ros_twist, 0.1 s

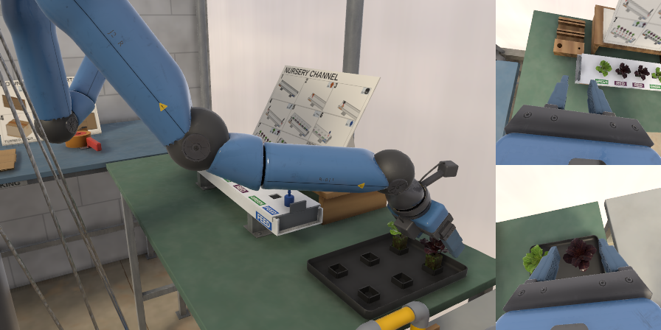R 692 -426 927, 67 -1 -75, -2 -100 0, 74. L 414 395 1124, 64 -6 -77, -9 -100 1, 38. Base. Camera 45 -847 1321, 45 83 -33, 87 -48 -2

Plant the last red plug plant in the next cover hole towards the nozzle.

right_twist: {linear: {x: -0.002, y: 0.003, z: -0.045}, angular: {x: 0.00, y: 0.00, z: 0.00}}
right_gripper: {position: 0.074}
left_twist: {linear: {x: 0.000, y: 0.000, z: 0.000}, angular: {x: 0.00, y: 0.00, z: 0.00}}
left_gripper: {position: 0.038}
cmd_vel: {linear: {x: 0.000, y: 0.000}, angular: {z: 0.00}}
